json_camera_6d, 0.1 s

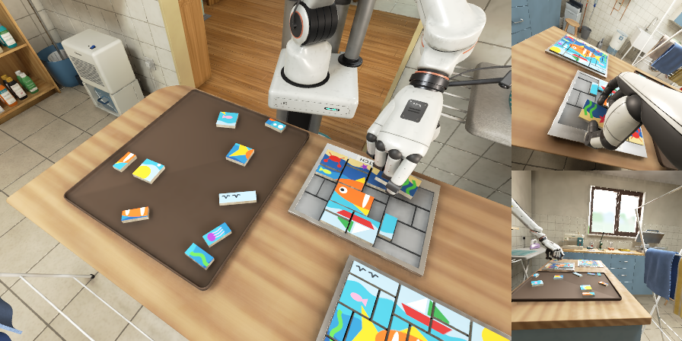R 314 22 601, 12 70 70, -64 59 -49, 28, tips 24 33 156, 24 99 157, 9 64 89, -15 61 79, -31 60 72. Base. Camera 526, 0 -63 -78
{"arm": {"position": [0.314, 0.022, 0.601], "rotation": [0.757, 0.389, -0.524, -0.641, 0.594, -0.486], "gripper": 0.028, "thumb": [0.024, 0.033, 0.156], "index": [0.024, 0.099, 0.157], "middle": [0.009, 0.064, 0.089], "ring": [-0.015, 0.061, 0.079], "little": [-0.031, 0.060, 0.072]}, "base": [0.000, 0.000, 0.000]}

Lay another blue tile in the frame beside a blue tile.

{"arm": {"position": [0.346, 0.034, 0.596], "rotation": [0.827, 0.303, -0.473, -0.542, 0.653, -0.529], "gripper": 0.012, "thumb": [0.025, 0.048, 0.152], "index": [0.026, 0.084, 0.151], "middle": [0.009, 0.064, 0.089], "ring": [-0.015, 0.061, 0.079], "little": [-0.030, 0.059, 0.072]}, "base": [0.000, 0.000, 0.000]}
